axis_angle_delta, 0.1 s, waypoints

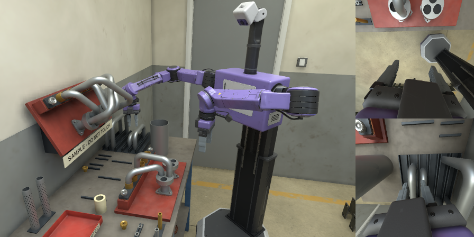R 456 -500 964, -1 8 -100, 77 -63 -6, 32. L 404 71 1051, 0 0 -100, -87 -50 0, 81. Base. Camera 1061 717 1523, -57 -74 -36, -79 61 2

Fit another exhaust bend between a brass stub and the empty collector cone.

right position: -2.0 -6.3 -2.0; rotation: -0.20 0.30 -0.93 8.9
left position: 0.0 0.0 0.0; rotation: 0.93 0.12 0.36 0.2
base: 0.0 0.0 0.0
